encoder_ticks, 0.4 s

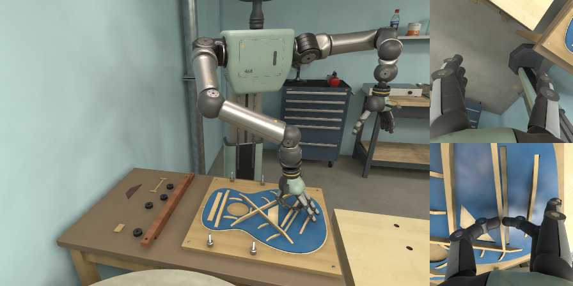R joints 67 10 -97 73 -65 -21 105, 521 12 45, 9 9 -99, 72 69 12, 1, tips 0 -10 129, 23 86 142, 0 9 131, -23 87 141. L joints 133 81 -137 127 -84 3 -137, 371 415 276, -1 1 -100, 0 -100 -1, 126, tips 0 76 145, 23 -74 147, 0 -74 147, -23 -74 147. Torso joints 929. Base. Camera 1226 -391 670, -90 15 -41, 17 98 -3
2805,2163,943,2884,1310,1811,3248,1,0,-10,129,23,86,142,0,9,131,-23,87,141,3566,2968,491,3489,1095,2079,492,126,0,76,145,23,-74,147,0,-74,147,-23,-74,147,929,0,0,2048

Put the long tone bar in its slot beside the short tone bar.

2808,2127,936,2837,1298,1812,3245,0,0,-8,127,23,90,139,0,3,128,-23,87,141,3566,2968,491,3489,1095,2079,492,126,0,76,145,23,-74,147,0,-74,147,-23,-74,147,929,0,0,2048
